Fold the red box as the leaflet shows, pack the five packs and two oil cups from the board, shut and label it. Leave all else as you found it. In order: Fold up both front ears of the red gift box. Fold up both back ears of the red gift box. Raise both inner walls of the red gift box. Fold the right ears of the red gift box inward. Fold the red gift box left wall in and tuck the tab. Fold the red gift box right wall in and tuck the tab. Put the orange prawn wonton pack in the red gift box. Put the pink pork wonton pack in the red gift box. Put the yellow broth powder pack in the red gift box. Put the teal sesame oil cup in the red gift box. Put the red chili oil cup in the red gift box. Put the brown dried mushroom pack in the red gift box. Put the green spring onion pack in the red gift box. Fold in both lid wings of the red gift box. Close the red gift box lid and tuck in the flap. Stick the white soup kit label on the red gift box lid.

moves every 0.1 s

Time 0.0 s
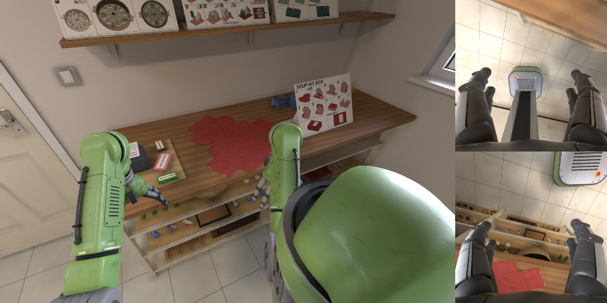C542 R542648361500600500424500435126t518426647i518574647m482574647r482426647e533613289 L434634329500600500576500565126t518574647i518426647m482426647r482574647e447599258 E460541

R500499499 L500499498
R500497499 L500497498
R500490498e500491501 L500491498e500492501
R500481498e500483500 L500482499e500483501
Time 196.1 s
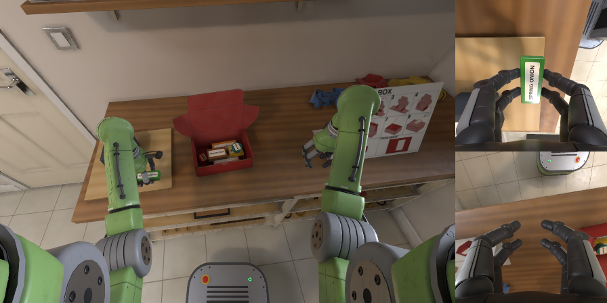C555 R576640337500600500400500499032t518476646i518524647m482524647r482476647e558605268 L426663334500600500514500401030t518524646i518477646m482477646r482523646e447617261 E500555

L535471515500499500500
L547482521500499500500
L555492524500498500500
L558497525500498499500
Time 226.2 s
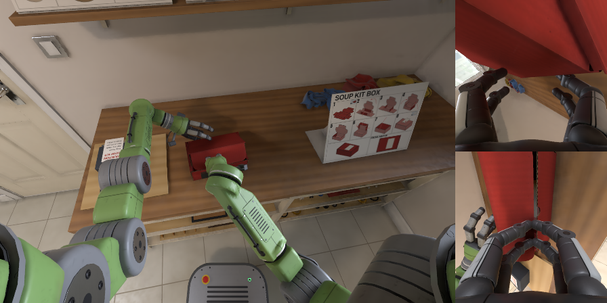C556 R489656340483575564519566427000t518496646i518507646m482508648r482497646e547636247 L476661381581558507446570547076t519545646i518453646m482453647r482547646e440607303 E500555

R498517509514500504500i500488495m500484493 L503509493t502492500
R499516508516500504500i500487495 L503507494500501500500t501495500
R499513505514500504500t500507497i500486494m500483492r500513494 L503507495t501497500
R500510501511500503500t500509496i500485493m500482491r500514492 L503506496500501500500t501499500
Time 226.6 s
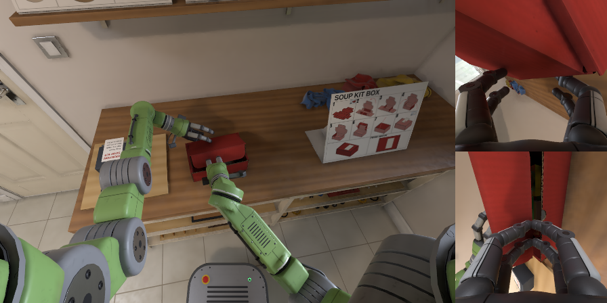C555 R488661344480561577515579441000t518495646i518507647m482507648r482497647e552639242 L476663381581559506446569549073t519542646i518453646m482453647r482547646e440608303 E500555

R500505500507500502500i500484492m500480491r500515492 L502504496500500499500t501500500
Rt500510495i500483491m500480490r500516491 Lt501501501
Rm500480490 Lt500502501
Lt500502501
L502503496t500502500
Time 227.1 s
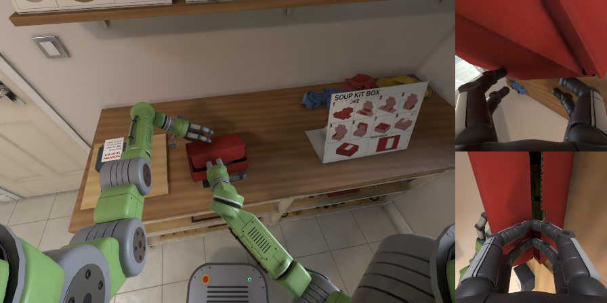C555 R488662344479557579514582444000t518496646i518506646m482507648r482497646e554640240 L476663381581558507447569550077t519545647i518453646m482453647r482547646e440608303 E500555

L501505495502502500500i500500501
L501508494505504501500
L501510493506505501500t500501500
R501498499499500500500 L501510493506505501500t499501499
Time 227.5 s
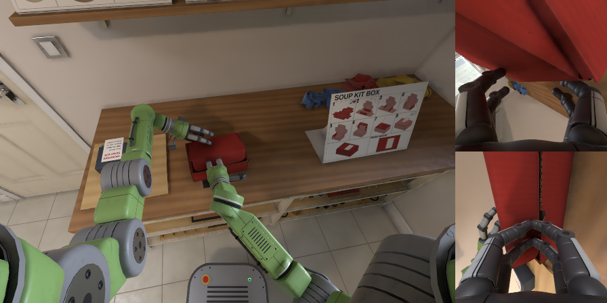C555 R488662344479557579514582444000t518496646i518506646m482507648r482497646e554640240 L476665380581558507449566555080t519547647i518450647m482453647r482547646e440609302 E500555

R501494495496500499500 L501507494505504501500i500503500
R502488490491500498500 Li500504500
R504481488484500496500 Li500505500
R506475490479500495500 L500502497
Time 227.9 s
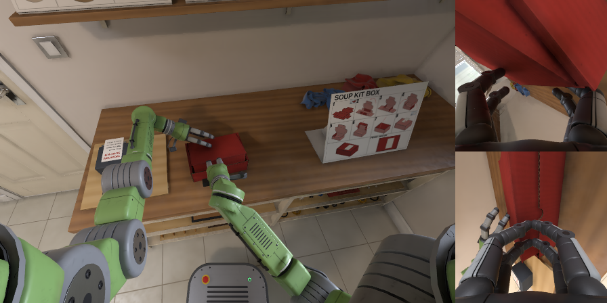C555 R489659340481567572516574435000t518496646i518506646m482507648r482496646e552638242 L476667379581558506450564558082t518547646i518450647m482453647r482547646e440610302 E500555

R505470498477500494500 Li500506500
R504470507476499494500 L500502497
R504474518476499493500 Li500507500
R504482526476500493500i500483492
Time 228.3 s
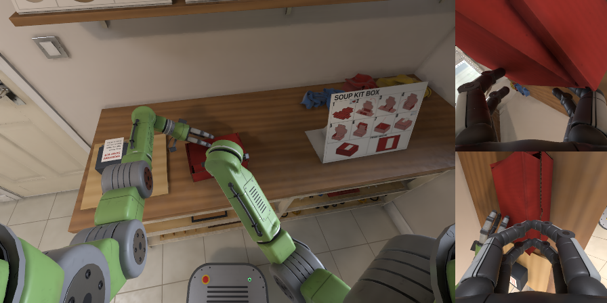C555 R491649342487587547522549415000t518496646i518506646m482507648r482496646e540630258 L476667379581558507450564558082t518547646i518450647m482453647r482547646e440611302 E500555

R504492530478500494500t500506497i500488494m500486493r500511494 Li500508500
R503501528481500495500t500499499i500498498m500496497r500500498
R502511519487500497500t500494500i500504500m500504499r500493500 Li500509500
R501518508493500498500t500494500i500505500m500505499 L500501497i500510500
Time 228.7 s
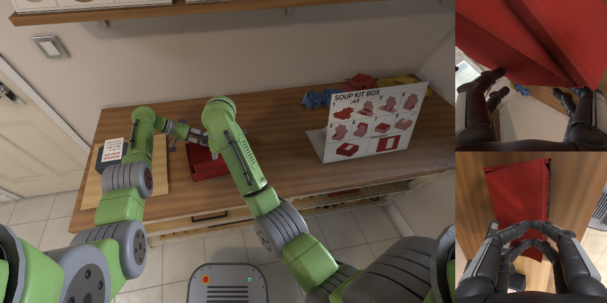C556 R492649352494597522525523406000t518493646i518507646m482507647r482493646e531618276 L477667379581558506450564558082t518547646i518449646m482453647r482547646e440611301 E500555

R501521500t500496501i500504501m500504500 L497497498i500511500
R501518497 L493493500t500498500i500508500m500503500r500496500
R501515496 L489487503t500492500i500508500m500508500r500491500
R501514496t500501500 L487482505t500489500i500508500m500512500r500487500
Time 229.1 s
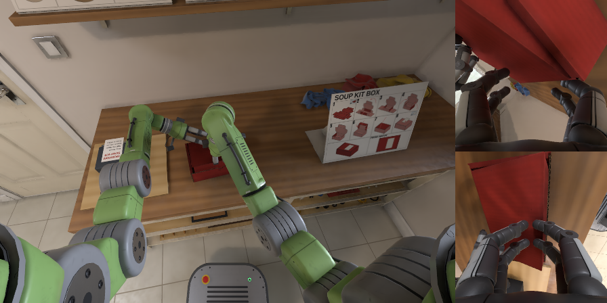C555 R492657352495598520525520405006t518489647i518510646m482511646r482489646e532620277 L474664380581558506450564559071t518544646i518457646m482456647r482544646e439609302 E500555

R501513497i500500501m500500501 L485479505t500489500i500512500m500512500r500488500
R501512497t500501500m500499500r500501500 L485478504t500489500i500512500m500512500r500489500
R501511497m500499500 L486477504t500498500i500503500m500504499r500496500
R501510496m500499500 L488481503t500494499i500509498m500510498r500490498
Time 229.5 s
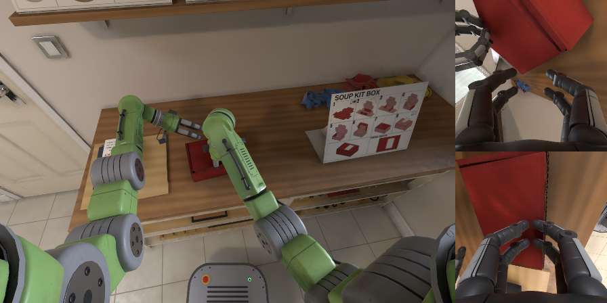C556 R492661352495598520525521405004t518490647i518509647m482510646r482489646e532623275 L468657381581558506450563559047t518532646i518469646m482468647r482531646e436604304 E500555

R501508497i500501500 L492487501t500496500i500503500m500503500r500497500
R501506498m500501500 L497493500t500497500i500504500m500504500r500497500
R502504498 Lt500493499i500510498m500509498r500491498
R502503498i500503501m500502501 L501498499t500499500i500501500m500501500r500499500
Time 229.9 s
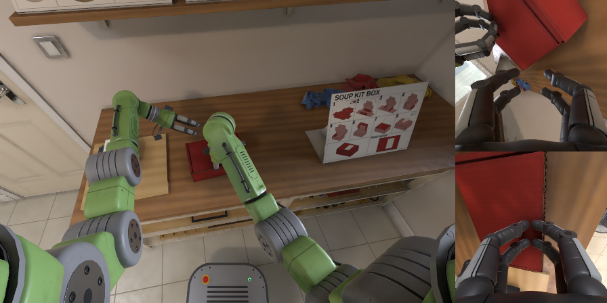C556 R492664351495598520525521405002t518490647i518508646m482509646r482490646e533624274 L465653383581558506450563559039t518528646i518473646m482474646r482526646e435602305 E500555

Lt500501501i500497501m500497501r500503501
R501501499
Ri500503501m500503501
Ri500504501
hold
Ri500504502m500503502
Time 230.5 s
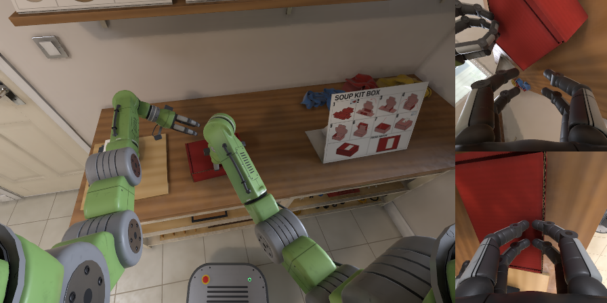C556 R492665351495598520525521405004t518490647i518510646m482509646r482490646e533624274 L465653382581558506450563559039t518528647i518472646m482473646r482527646e435602305 E500555

hold
L501498498
Rm500503501
hold
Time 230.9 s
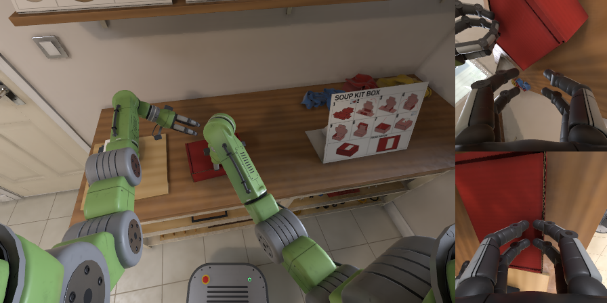C556 R492665351495598520525521405005t518490647i518511647m482510647r482490646e533624274 L465652382581558506450563559039t518528647i518472646m482473646r482527646e435602305 E500555

Ri500502501
hold
R501495499m500502500 L501497498t500495500i500505500m500505500r500496500
R502487499 L500493498
R508477498i500499499m500500499 L494489493498498499500t500495500i500505500r500496500
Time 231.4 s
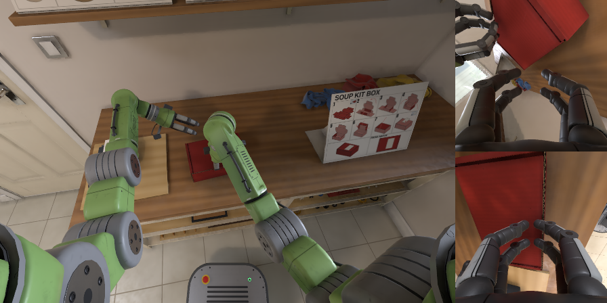C556 R492663351495598520525521405006t518490647i518512648m482512647r482490646e533623274 L465651382581558506450563559032t518524647i518476646m482476646r482525646e435602304 E500555

R519470495i500498499m500498499 L485486486495494497500t500495500i500505500m500505500r500496500
R533472491 L473486476491488495500t500495500i500505500r500496500e489508476
R547478487e519501488 L462488467488484492500m500504500r500496500e486515466
R557485485 L454491460486481490500t500497499i500503499m500503499r500497499
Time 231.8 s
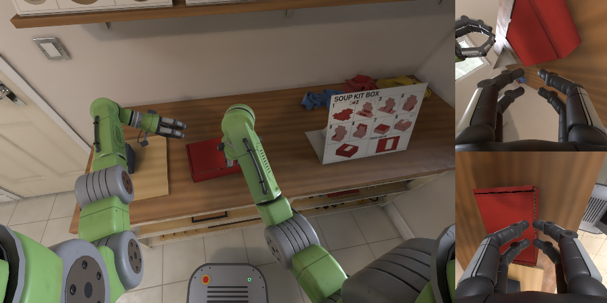C556 R507653347494598521525521406005t518490647i518510647m482510646r482490646e538622270 L452647372584553514446574540021t518518647i518481646m482481646r482520646e431606294 E500555

R561490485 L450493458485480490500t500494497i500509497m500509497r500491497
R562489486 L449493458484479490500t500499500i500501500m500501500r500499500
R562490486 L449494458484479489500t500497499i500504499m500504499r500496499
R560490486 L451494459484480489500t500503502i500496502m500496502r500503502
